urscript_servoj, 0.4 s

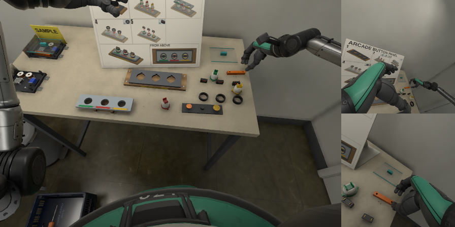R joints 50 66 -59 82 70 -38 25, 573 -393 45, 3 19 -98, 100 -10 1, 24, tips 15 27 124, 23 66 125, 6 66 125, -10 40 66, -21 39 59. L joints 37 13 -5 106 68 -80 47, 517 42 337, -20 -91 -36, -98 19 7, 96, tips 15 12 123, 21 -106 124, 4 -106 125, -13 -107 122, -28 -104 102. Torso joints 285. Base. Camera 106 -10 523, 50 -8 -86, -14 -99 1
servoj([0.8718, 1.1508, -1.0360, 1.4314, 1.2139, -0.6605, 0.4412]) # right
rq_move(192) # right
set_thumb([0.015, 0.027, 0.124]) # right
set_index([0.023, 0.066, 0.125]) # right
set_middle([0.006, 0.066, 0.125]) # right
set_ring([-0.010, 0.040, 0.066]) # right
set_little([-0.021, 0.039, 0.059]) # right
servoj([0.6510, 0.2342, -0.0859, 1.8557, 1.1938, -1.3995, 0.8277]) # left
rq_move(0) # left
set_thumb([0.015, 0.012, 0.123]) # left
set_index([0.021, -0.106, 0.124]) # left
set_middle([0.004, -0.106, 0.125]) # left
set_ring([-0.013, -0.107, 0.122]) # left
set_little([-0.028, -0.104, 0.102]) # left
set_torso([0.285])
set_base([0.000, 0.000, 0.0000])

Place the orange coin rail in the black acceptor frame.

servoj([0.8697, 1.1436, -1.0397, 1.4298, 1.1960, -0.6606, 0.4517]) # right
set_middle([0.006, 0.067, 0.125]) # right
set_base([0.000, 0.000, 0.0001])
